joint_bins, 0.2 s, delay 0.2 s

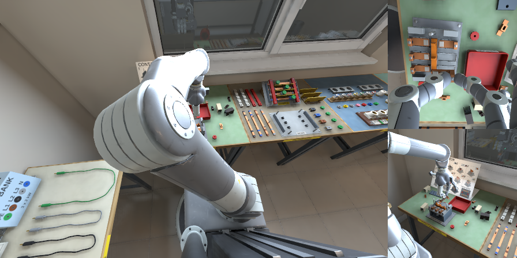R joints -86 32 -89 115 14 77 -44, 495 119 165, 5 0 -100, 99 9 5, 3, tips 0 -14 175, 30 96 176, 0 12 177, -30 96 176. Torso joints 645. Base. Head -3 56. Camera 11 153 703, 56 -3 -83, -6 -100 0

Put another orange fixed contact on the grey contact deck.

132 131 134 132 137 120 128 0 128 128 128 128 128 128 128 128 128 128 128 128 128 128 128 128 128 128
